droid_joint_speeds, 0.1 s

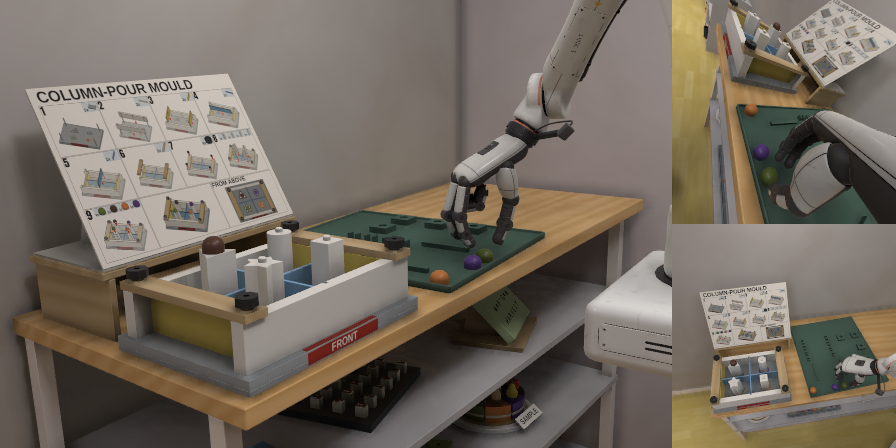R joints 40 24 113 34 60 -136, 517 -205 56, 0 0 -100, 71 70 0, 36, tips 21 38 176, 34 95 178, 9 95 178, -14 57 94, -31 55 85. Torso joints 572. Base. Camera -125 1073 426, 60 -77 -23, -79 -61 -4

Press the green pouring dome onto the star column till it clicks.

[-0.01, 0.09, 0.03, 0.11, -0.10, -0.08, 0.73, 0.000, 0.000, 0.000, 0.000, 0.000, 0.000, 0.000, 0.000, 0.000, 0.000, 0.000, 0.000, 0.000, 0.000, 0.000, 0.000, 0.000, 0.000, 0.00]
